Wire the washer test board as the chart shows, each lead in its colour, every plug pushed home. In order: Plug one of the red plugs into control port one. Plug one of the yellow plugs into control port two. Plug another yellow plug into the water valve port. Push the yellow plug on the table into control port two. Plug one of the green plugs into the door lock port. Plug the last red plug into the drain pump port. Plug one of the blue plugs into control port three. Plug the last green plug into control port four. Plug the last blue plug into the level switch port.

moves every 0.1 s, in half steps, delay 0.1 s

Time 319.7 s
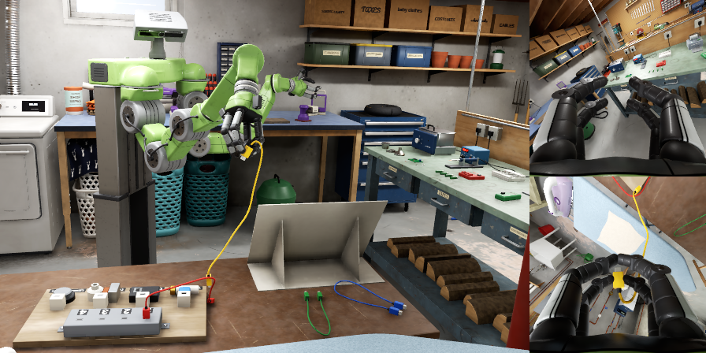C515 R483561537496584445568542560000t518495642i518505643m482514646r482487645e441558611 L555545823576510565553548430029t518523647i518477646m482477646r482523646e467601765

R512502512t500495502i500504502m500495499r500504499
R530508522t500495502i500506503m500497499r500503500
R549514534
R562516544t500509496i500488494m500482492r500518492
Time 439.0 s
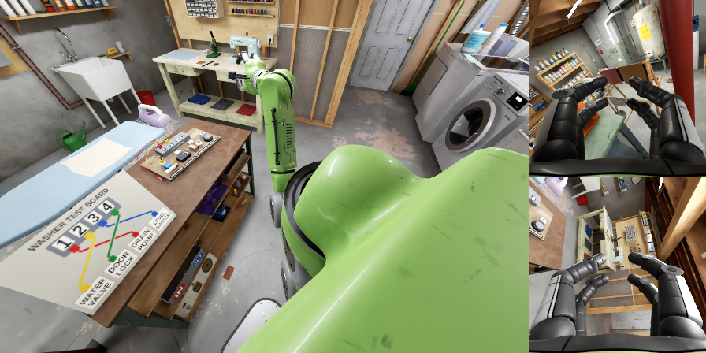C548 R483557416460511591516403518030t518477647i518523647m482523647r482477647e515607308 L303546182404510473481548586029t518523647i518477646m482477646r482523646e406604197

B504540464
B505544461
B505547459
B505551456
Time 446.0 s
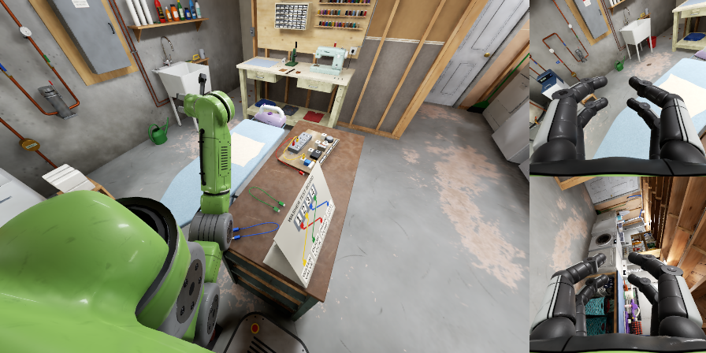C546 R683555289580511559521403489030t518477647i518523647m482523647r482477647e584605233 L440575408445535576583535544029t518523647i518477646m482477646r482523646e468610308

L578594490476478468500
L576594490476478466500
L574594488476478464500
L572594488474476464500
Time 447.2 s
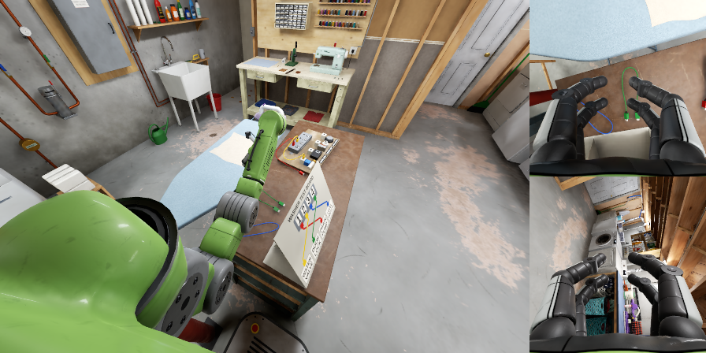C546 R683555289580511560521403489030t518477647i518523647m482523647r482477647e584605233 L491640399473595515567507574029t518523647i518477646m482477646r482523646e482606321

L572596486482484472500
L572596484484486474500
L572596484488486476500
L562588486492488480500
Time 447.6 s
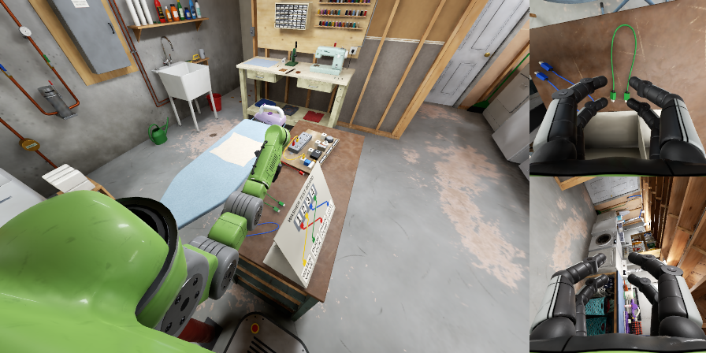C546 R683555289580511560521403489030t518477647i518523647m482523647r482477647e584605233 L507662395490600499558507581029t518523647i518477646m482477646r482523646e485613325

L548578488494492484500
L530562492498496488500
L512546496500498492500
L502524498
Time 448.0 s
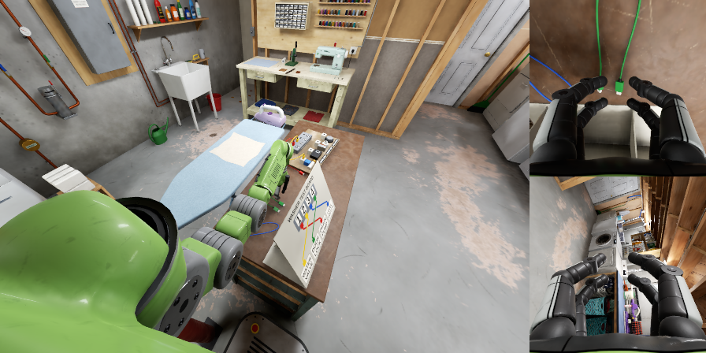C546 R683555289580511560522403489030t518477647i518523647m482523647r482477647e584605233 L517678393500600493554506584029t518523647i518477646m482477646r482523646e487617326

hold
L498500498
hold
hold
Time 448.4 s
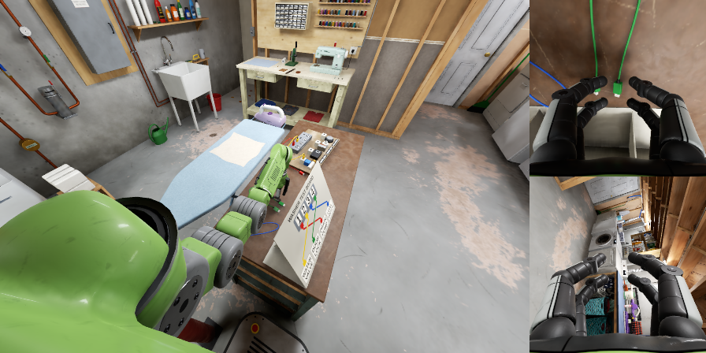C546 R683555289580511560521403489030t518477647i518523647m482523647r482477647e584605233 L517680393501600494554505584029t518523647i518477646m482477646r482523646e486618325

hold
L496498500
L494498502
hold
hold
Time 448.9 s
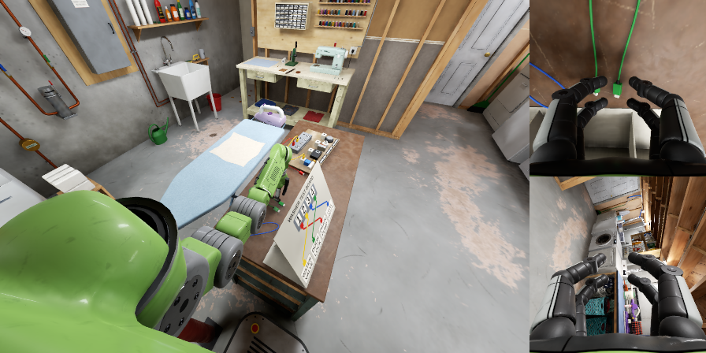C546 R683555289580511560521403489030t518477647i518523647m482523647r482477647e584605233 L517680393501600494554505584029t518523647i518477646m482477646r482523646e486618326

hold
L500508494502502500500t500498500i500502500m500502500r500498500
L504518492504504502500t500494498i500508498m500508498r500492498
L504528492508506502500t500498500i500502500m500502500r500498500
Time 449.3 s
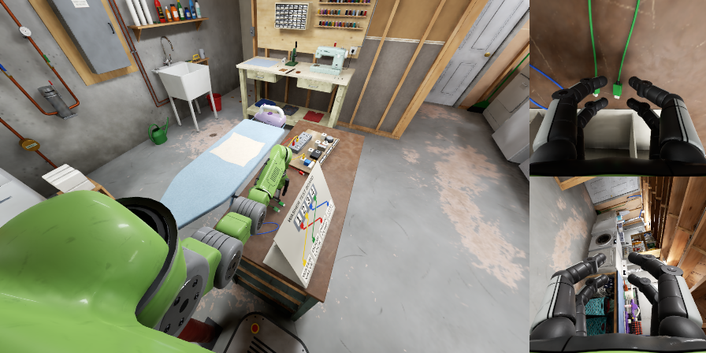C546 R683555289580511560521403489030t518477647i518523647m482523647r482477647e584605233 L517682392500600495555504583025t518521646i518479646m482479646r482521646e486619324

L502534496510506500500t500501500i500499500m500499500r500501500
L498538496506504500500r500503501
L498538498504502500500i500498501m500498501
L498530500
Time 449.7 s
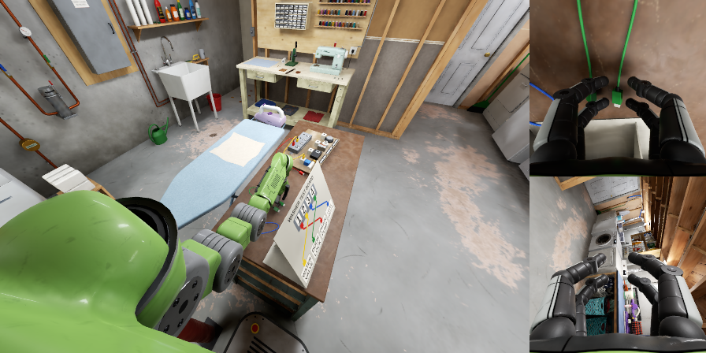C546 R683555289580511560521403489030t518477647i518523647m482523647r482477647e584605233 L518690392500600500558500582027t518522646i518479646m482479646r482521646e486623322

L498520498
L498508498
hold
hold
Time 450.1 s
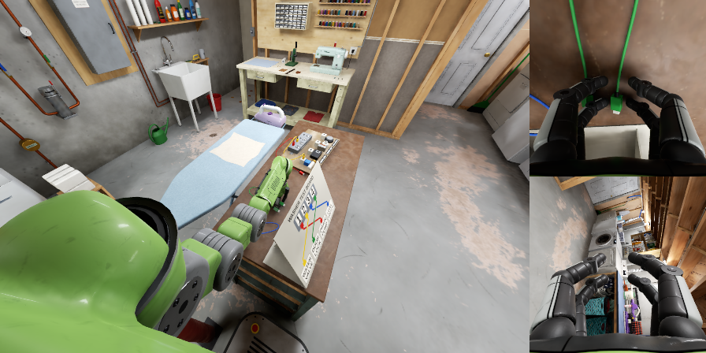C546 R683555289580511560521403489030t518477647i518523647m482523647r482477647e584605233 L518693393500600500558500582027t518522646i518479647m482479646r482521646e486623322

Lt500498500i500503500m500502500r500498500
Lt500496500i500505500m500505500r500496500
Lt500496500
Lt500496500i500505500r500496500
Lt500496500i500505500m500505500r500496500
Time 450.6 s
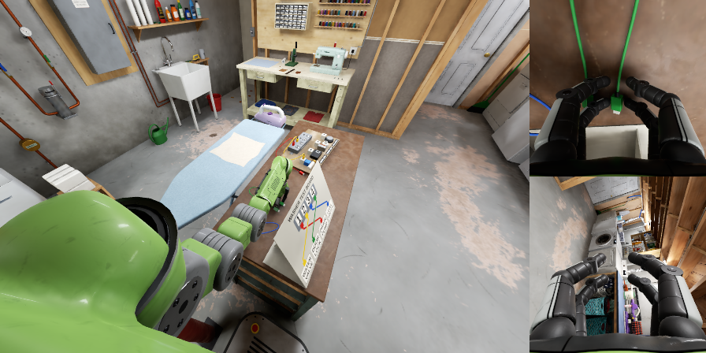C546 R683555289580511560521403489030t518477647i518523647m482523647r482477647e584605233 L518693393500600500558500582019t518517646i518483647m482482646r482517646e486623322

Lt500496500i500505500r500496500
Lt500496500i500505500m500505500r500496500
Lt500496500i500505500m500500501r500501500
Lt500496500i500505500m500499500r500501500
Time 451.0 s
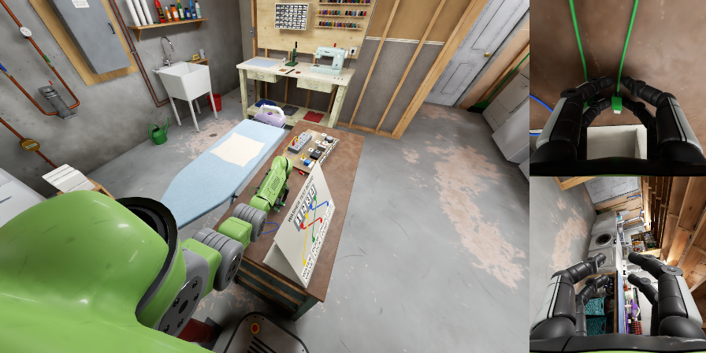C546 R683555289580511560521403489030t518477647i518523647m482523647r482477647e584605233 L518692393500600500558500582008t518513646i518488647m482484647r482515647e486623322

Lt500496500i500505500m500499500
Lt500496500i500505500
Lt500496500i500505500
Lt500495500i500505500
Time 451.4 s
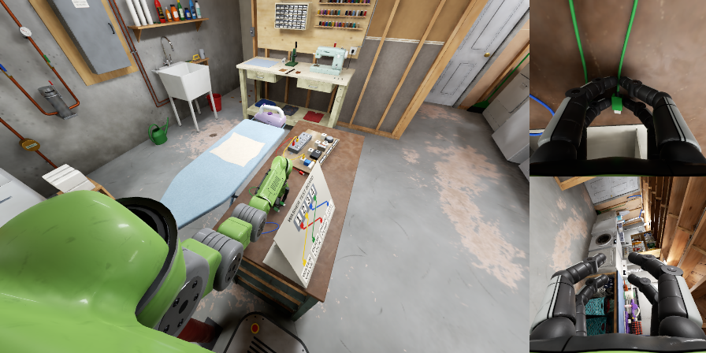C546 R683555289580511560521403489030t518477647i518523647m482523647r482477647e584605233 L518692393500600500558500582000t518509647i518492647m482483647r482516647e486623322

Lt500495500i500506500
Lt500494500
Lt500495499i500505499
Lt500486493i500520490m500518493r500482493
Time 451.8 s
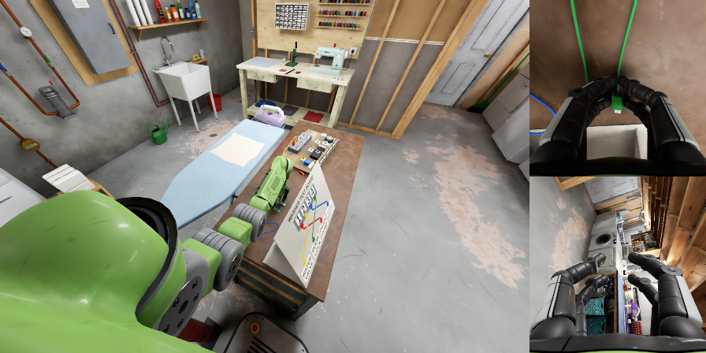C546 R684557287579511560522403489030t518477647i518523647m482523647r482477647e586607231 L518693389500600501557500582000t518507648i518492648m482483647r482516647e488625318

Lt500474484i500536476m500534482r500466482
Lt500467476i500546463m500543471r500457471
L498498498i500545464
L496490498i500544465m500541472r500459472
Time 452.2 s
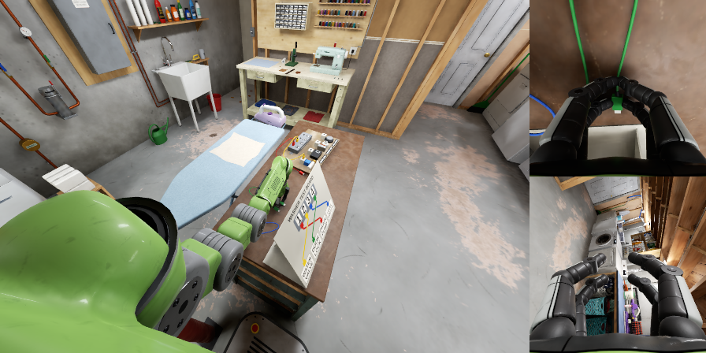C545 R683555289580511560522403489030t518477647i518523647m482523647r482477647e584605234 L518692393499600500558500582000t518504646i518496646m482487645r482513646e486623322

L498474498t500470479i500542466
L498466498
L498462498
L498464498
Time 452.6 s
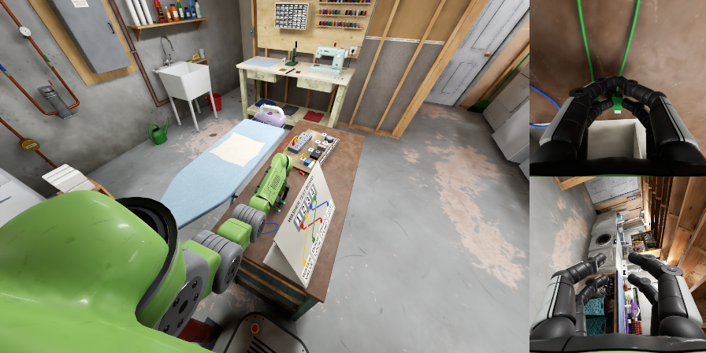C546 R683555289580511560521403489030t518477647i518523647m482523647r482477647e584605233 L518686392500600501558500582000t518504646i518495647m482487645r482513646e486623321

L498472498m500541473
L498480498
L498488500
hold
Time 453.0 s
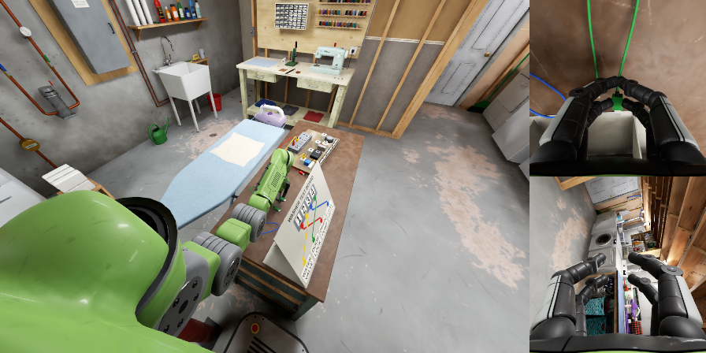C546 R683555289580511560521403489030t518477647i518523647m482523647r482477647e584605233 L518682392500600500558500582000t518504646i518495647m482487645r482513646e486622322

hold
hold
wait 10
L498478498
L498456498
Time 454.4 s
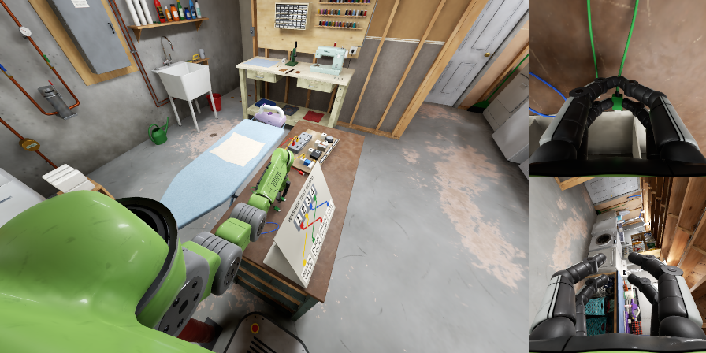C546 R683555289580511560521403489030t518477647i518523647m482523647r482477647e584605233 L518680392500600500558500582000t518504646i518495647m482487645r482513646e486621322

L498436498
L498422498
L498408498
L498398498
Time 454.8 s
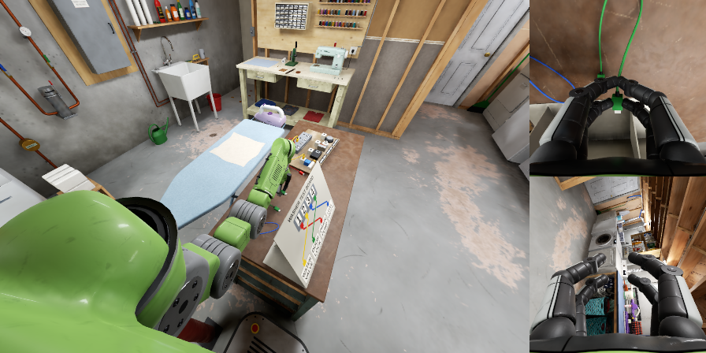C546 R683555289580511560521403489030t518477647i518523647m482523647r482477647e584605233 L518661392500600501558499582000t518504646i518495647m482487645r482513646e487616322

L498394498
L498394500
L498392500
L498394500
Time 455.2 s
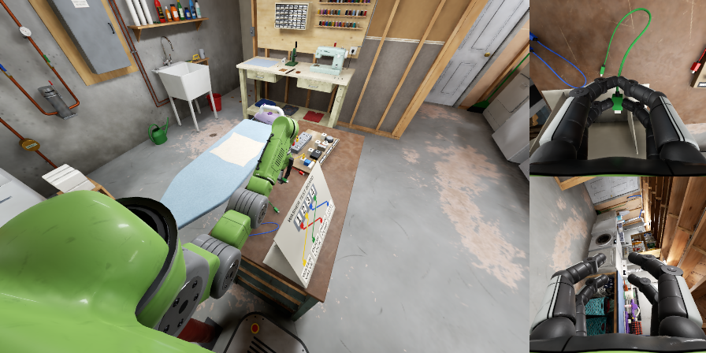C546 R683555289580511560521403489030t518477647i518523647m482523647r482477647e584605233 L518641392500600501558499582000t518504646i518495647m482487645r482513646e488603325

L498394498504502504500
L498394496510502506500
L500394494520504510500
L500394492530506514500
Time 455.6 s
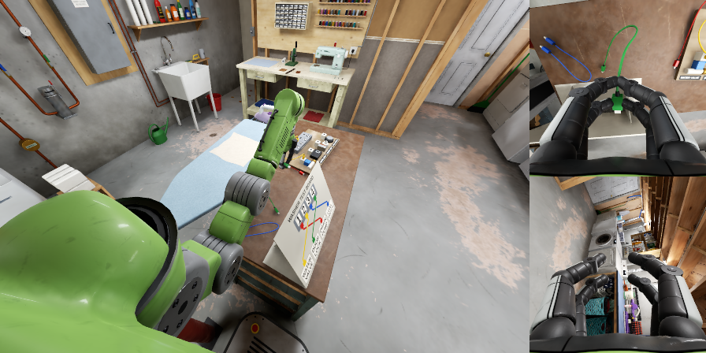C546 R683555289580511560521403489030t518477647i518523647m482523647r482477647e584605233 L518618392496599510559495580000t518504646i518495647m482487645r482513646e489588323

L500396490536506516500
L500396488540506518500
L498396486544506518500
Re502502502 L496398484548504518500e510488446
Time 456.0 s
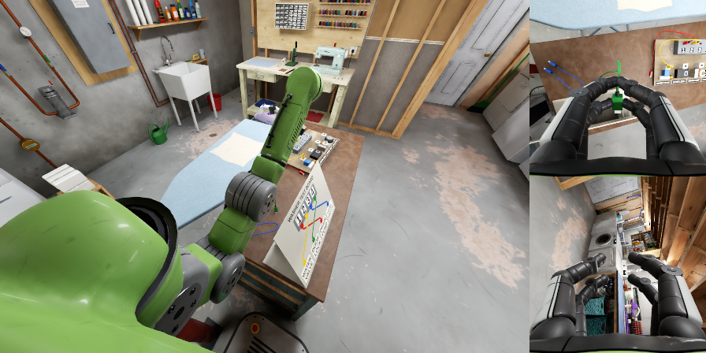C546 R683555289580511560521403489030t518477647i518523647m482523647r482477647e584605233 L518595391485591539565479573000t518504646i518495647m482487645r482513646e492583314

Re502500502 L496402482550500516500e514508452
L494400480552498514500
L492404478554496512500
L492402476554494510500
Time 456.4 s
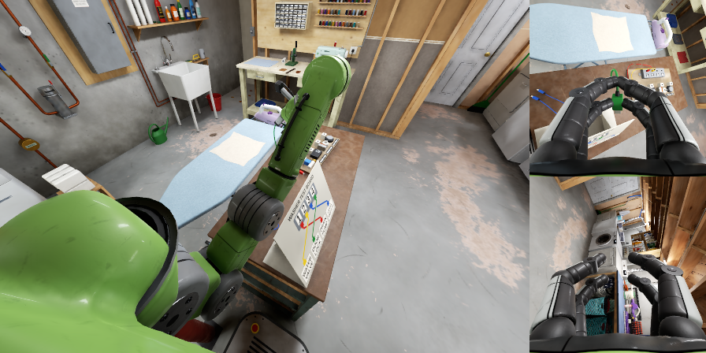C546 R683554289580511560521403489030t518477647i518523647m482523647r482477647e584604233 L517571388477567571567459561000t519504646i518495647m482487645r482513646e495585304

L492404476552490506500
L492402478550488504500
L490404480548486502500
L490404480544484498500t500472481i500539470m500538476r500462475
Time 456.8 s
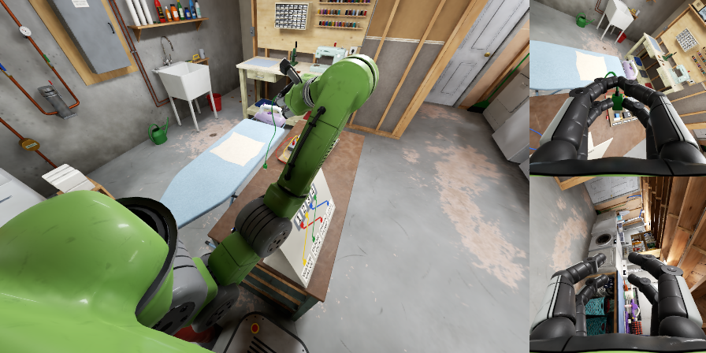C546 R683554289580511560521403489030t518477647i518523647m482523647r482477647e584605234 L515549384468536588564440548000t518504646i518495647m482487645r482513646e500589299

L492404482540484496500t500478486i500532478m500531483r500469483
L492404484536484496500t500484491i500524486m500522490r500477490
L492410486528486496500t500475484i500536474m500534480r500465479
L492422488520490496500t500470478i500542465m500541472r500458471
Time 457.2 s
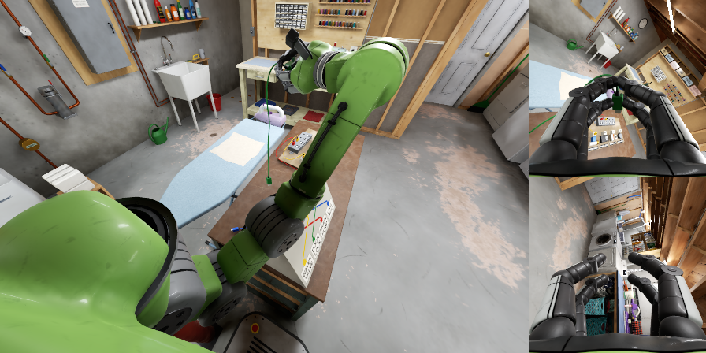C546 R683554289580511560522403489030t518477647i518523647m482523647r482477647e584605233 L514526380458513590557427537000t519504646i518495647m482487645r482514646e506584299

L492440490514494496500i500542466
L492460494508496498500t500469479i500543466m500540473
L494480496504498500500m500540473
L496494498i500543466
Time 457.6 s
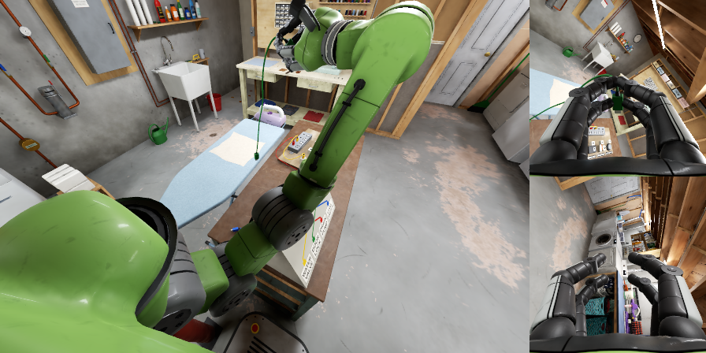C546 R683554285580511559521403488030t518477647i518523647m482523647r482477647e584604230 L514518376456509590555424535000t519504646i518495647m482487645r482514646e508578297

Lt500470479
hold
hold
hold
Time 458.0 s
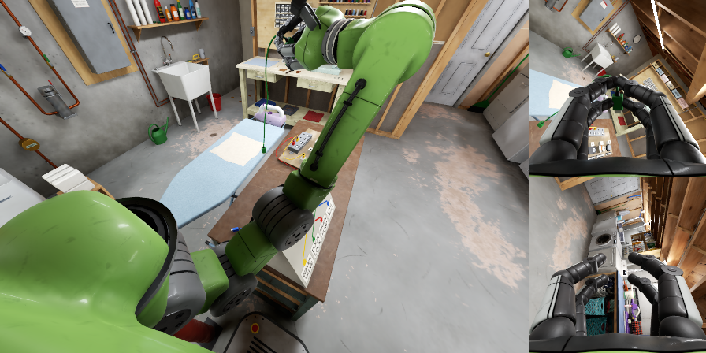C546 R683554289580511560522403489030t518477647i518523647m482523647r482477647e584605233 L513519379456509589555424535000t519504646i518495647m482487645r482514646e508579300

hold
L494500498
hold
hold
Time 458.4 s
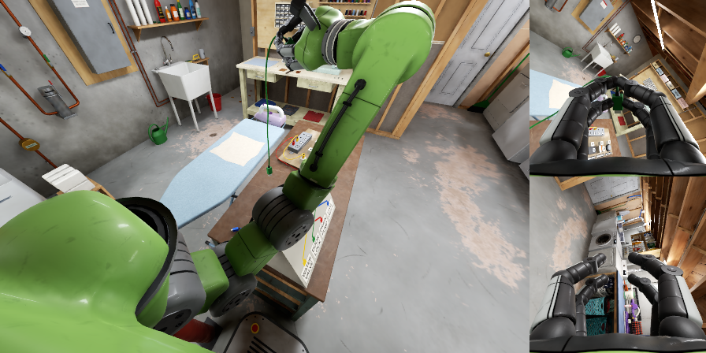C546 R683554289580511560522403489030t518477647i518523647m482523647r482477647e584605233 L513519379456509589555424535000t519504646i518495647m482487645r482514646e508579300

hold
hold
hold
hold
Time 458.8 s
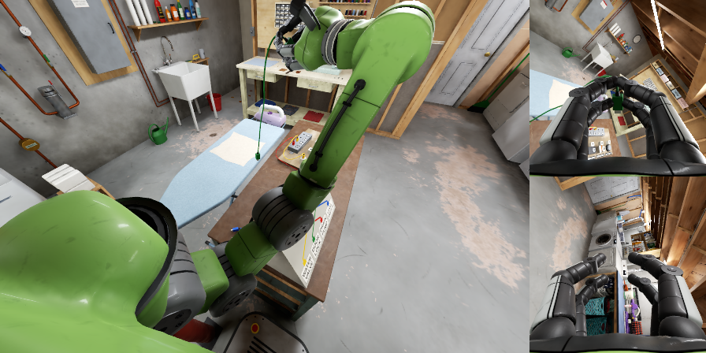C546 R683554289580511560522403489030t518477647i518523647m482523647r482477647e584605233 L513519379456509589555424535000t519504646i518495647m482487645r482514646e508579300

hold
hold
hold
hold
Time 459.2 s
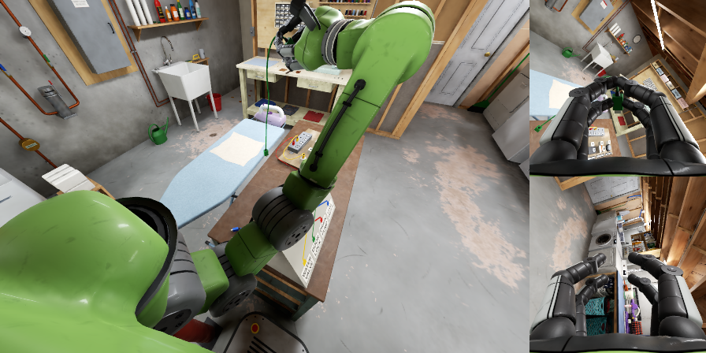C546 R683554289580511560522403489030t518477647i518523647m482523647r482477647e584605233 L513519379456509589555424535000t519504646i518495647m482487645r482514646e508579300

hold
hold
hold
hold
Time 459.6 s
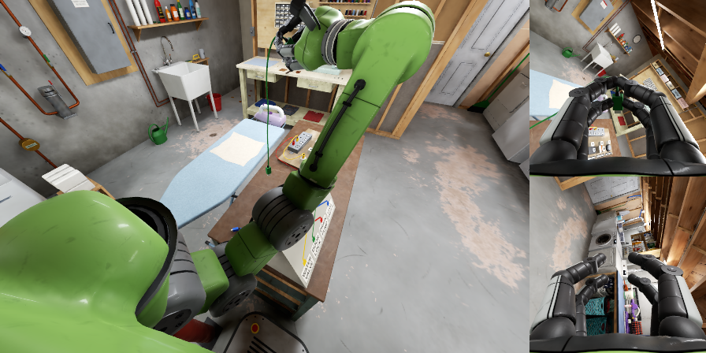C546 R683554289580511560522403489030t518477647i518523647m482523647r482477647e584605233 L513519379456509589555424535000t519504646i518495647m482487645r482514646e508579300

hold
hold
hold
hold
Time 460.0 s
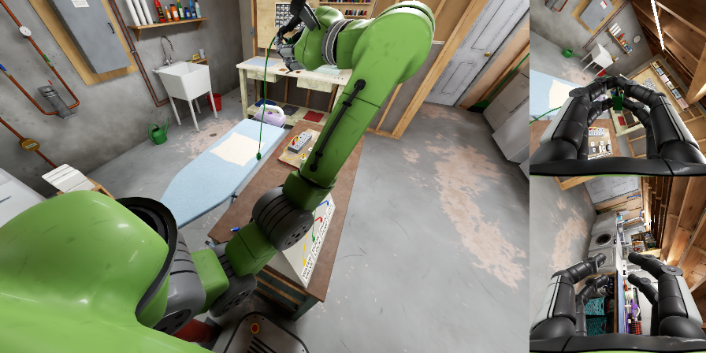C546 R683554289580511560522403489030t518477647i518523647m482523647r482477647e584605233 L513519379456509589555424535000t519504646i518495647m482487645r482514646e508579300

hold
hold
hold
hold
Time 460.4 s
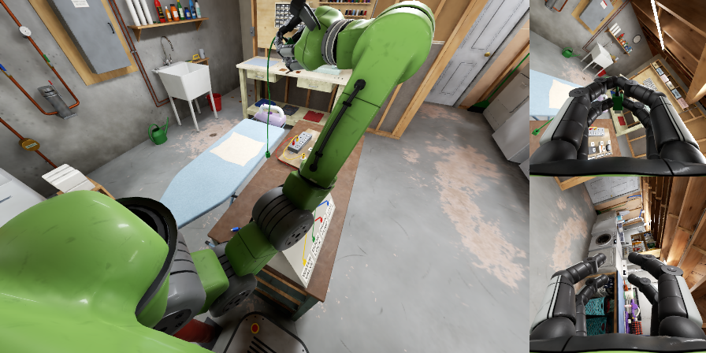C546 R683554289580511560522403489030t518477647i518523647m482523647r482477647e584605233 L513519379456509589555424535000t519504646i518495647m482487645r482514646e508579300

hold
hold
hold
hold
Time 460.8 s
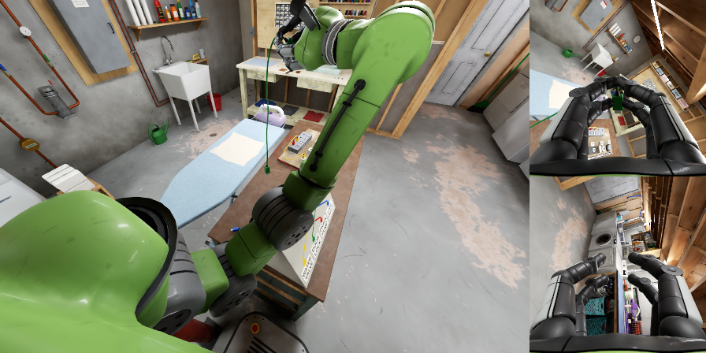C546 R683554289580511560522403489030t518477647i518523647m482523647r482477647e584605233 L513519379456509589555424535000t519504646i518495647m482487645r482514646e508579300

hold
hold
hold
hold
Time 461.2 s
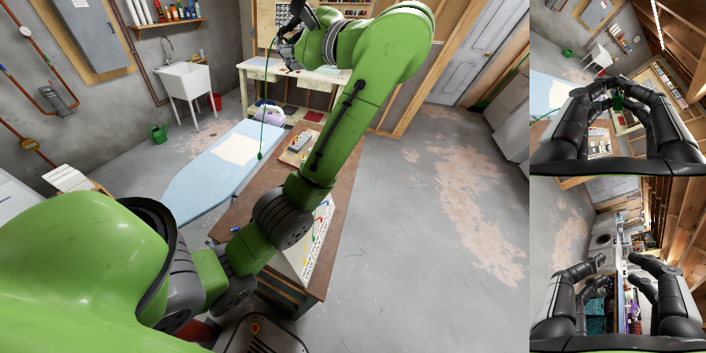C546 R683554289580511560522403489030t518477647i518523647m482523647r482477647e584605233 L513519379456509589555424535000t519504646i518495647m482487645r482514646e508579300

hold
hold
hold
hold
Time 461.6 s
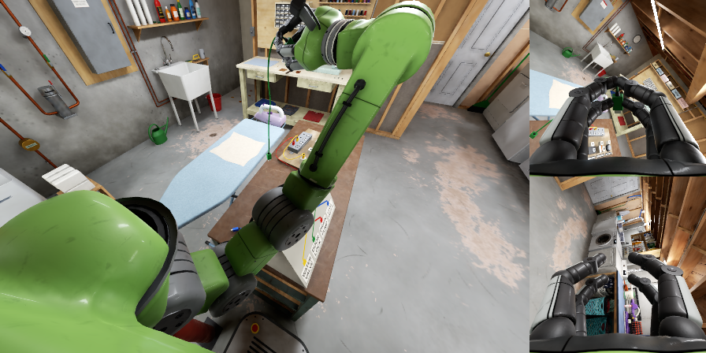C546 R683554289580511560522403489030t518477647i518523647m482523647r482477647e584605233 L513519379456509589555424535000t519504646i518495647m482487645r482514646e508579300

hold
hold
hold
R496496498 L496496500
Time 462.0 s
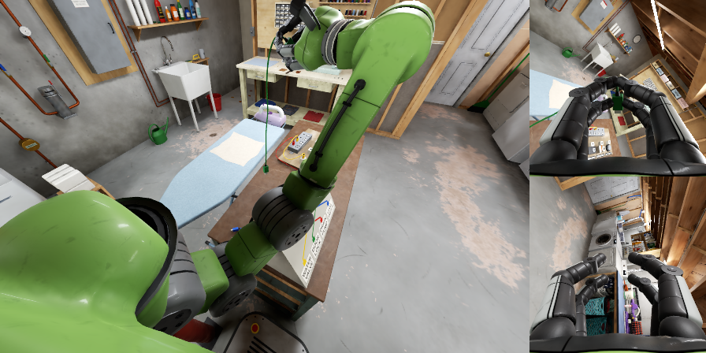C546 R683554289580511560522403489030t518477647i518523647m482523647r482477647e584605233 L513519379456509589555424535000t519504646i518495647m482487645r482514646e508579300

R496492498 L496494500
R496492498 L496492498
hold
R496496500e498494500 Le506504506
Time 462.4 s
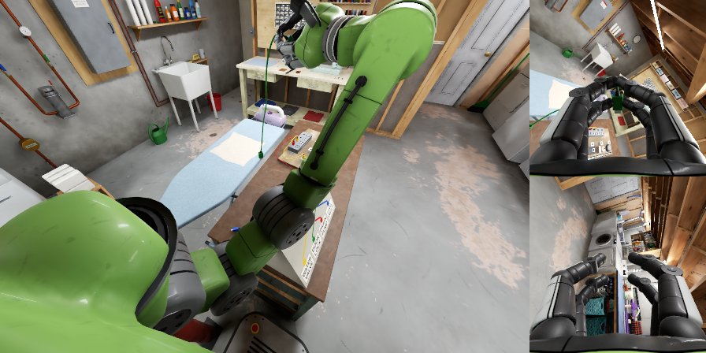C546 R683554289580511560522403489030t518477647i518523647m482523647r482477647e584604233 L513518379456509589555424535000t519504646i518495647m482487645r482514646e508578300

hold
hold
R496498498
hold
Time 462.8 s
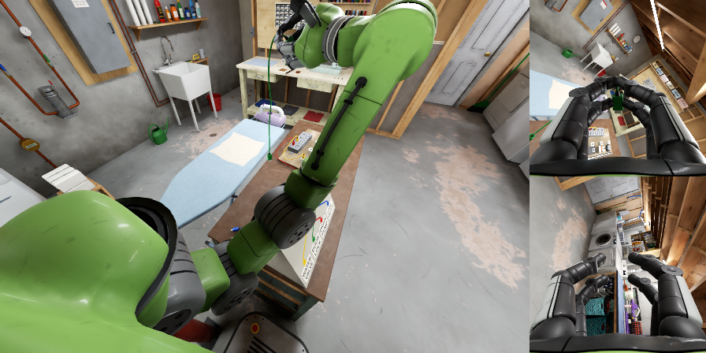C546 R683554289580511560522403489030t518477647i518523647m482523647r482477647e584604233 L513518379456509589555424535000t519504646i518495647m482487645r482514646e509579301

B500498502
B499493505
B499488508
B498484512
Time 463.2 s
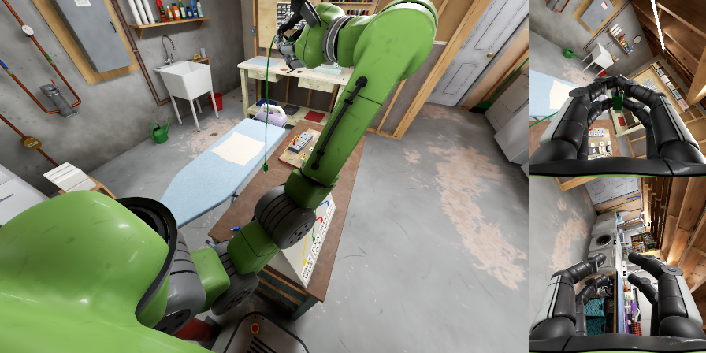C546 R684552285580511559521403489030t518477647i518523647m482523647r482477647e586603229 L514517375456509589555424535000t519504646i518495647m482487645r482514646e511578297

B498480515
B498475518
B498470521
B497466525
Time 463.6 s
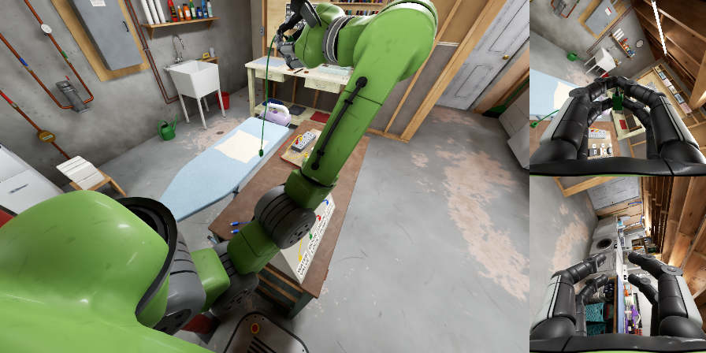C546 R683550287579511560521403489030t518477647i518523647m482523647r482477647e585600230 L511514375455509589554424535000t519504646i518495647m482487645r482514646e509575296

B496463528
B496459530
B497455533
B497452535
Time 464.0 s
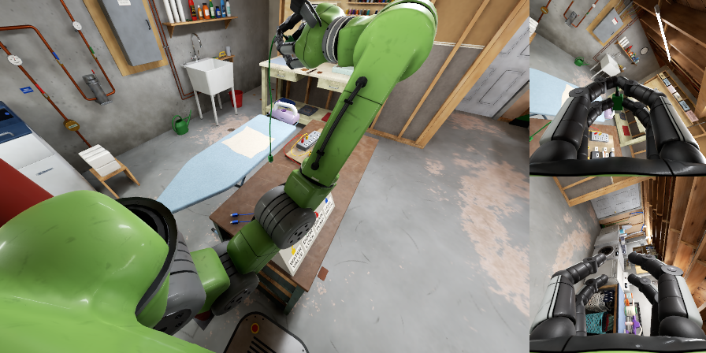C546 R687553288578511562522403489030t518477647i518523647m482523647r482477647e589603229 L514517372453509588553424537000t519504646i518495647m482487645r482514646e512579295

L500500500 B496449537
B496447539
B496445541
B496442543
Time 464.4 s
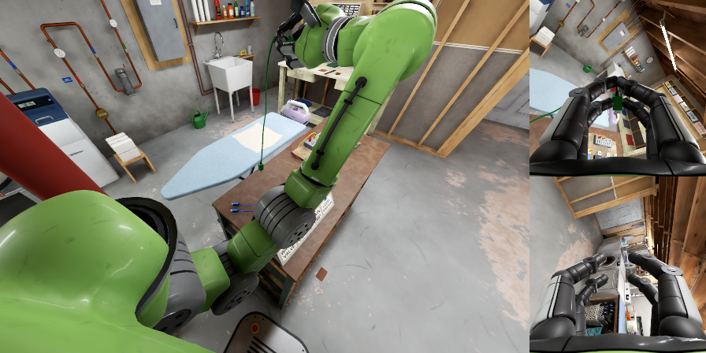C546 R684554286578511562522403489030t518477647i518523647m482523647r482477647e587604227 L511519371453509588554424536000t519504646i518495647m482487645r482514646e510580292

B496440544
B496439545
B495439545
B495438545
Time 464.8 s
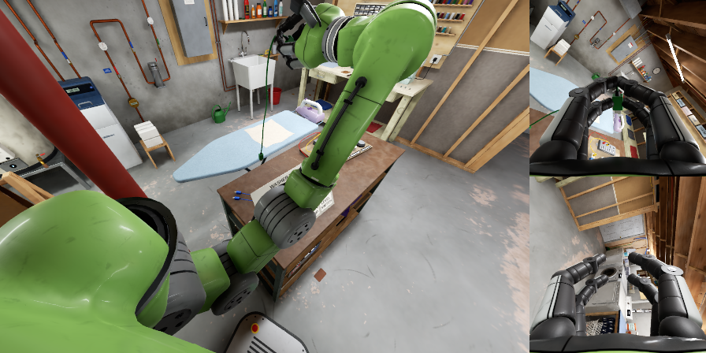C546 R687553290577511562522403489030t518477647i518523647m482523647r482477647e590603230 L514517373453509588554424537000t519504646i518495647m482487645r482514646e513578295

B496437546
B496438546
B496438546
B496440544
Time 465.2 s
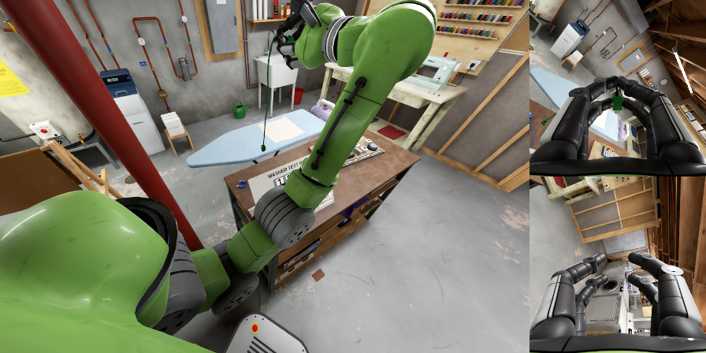C546 R684555288578511562522403489030t518477647i518523647m482523647r482477647e587605230 L511519373453509588554424536000t519504646i518495647m482487645r482514646e510580295

B496441543
B496443542
B496444541
B496446540
